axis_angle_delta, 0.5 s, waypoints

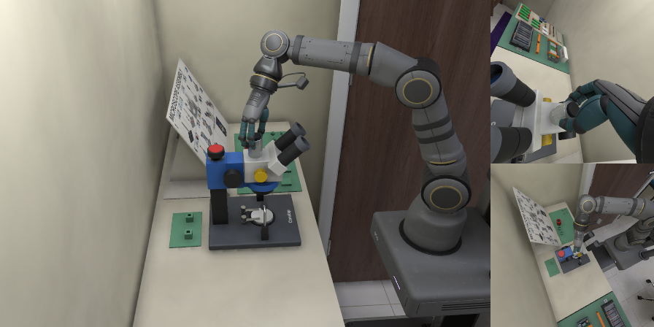R 496 -80 1079, 0 0 -100, 63 78 0, 26, tips 11 19 104, 21 58 105, 5 58 105. Base. Camera 559 764 1597, -4 -82 -57, -100 6 -2

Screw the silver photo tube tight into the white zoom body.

position: 0.0 -0.1 -0.6; rotation: 0.01 0.00 -1.00 29.8; gripper: 1.1; thumb: 0.6 2.4 -0.7; index: -0.2 -1.0 -0.3; middle: 0.0 -1.1 -0.4
base: 0.0 0.0 0.0
